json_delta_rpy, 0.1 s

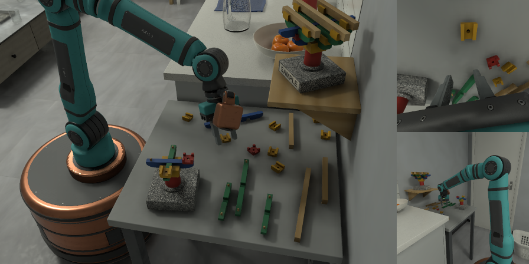R 674 -288 69, 20 -31 -93, 84 54 0, 42. Base. Camera 762 -1138 805, -15 76 -64, 99 14 -7

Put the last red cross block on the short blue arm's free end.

{"arm": {"position": {"x": 9.6, "y": 9.6, "z": -8.5}, "rotation": {"roll": 1.5, "pitch": 1.1, "yaw": 1.7}}}
